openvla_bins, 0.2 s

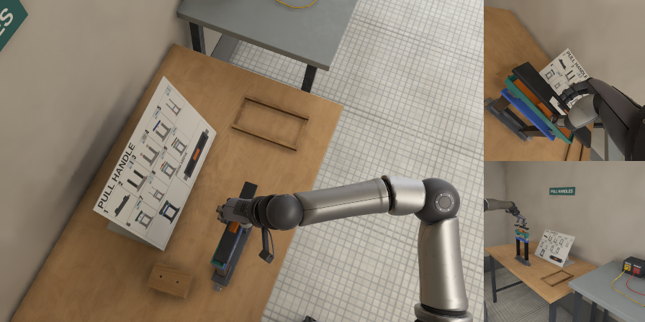R -15 142 1034, -1 38 93, -93 -35 13, 29, tips 10 18 104, 18 58 104, 4 60 105, -8 34 55. Base. Camera 1349, 1 -37 -93

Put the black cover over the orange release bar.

128 128 129 128 128 128 44 128 128 128 128 128 128 128 128 128 128 128 128 128 128 128
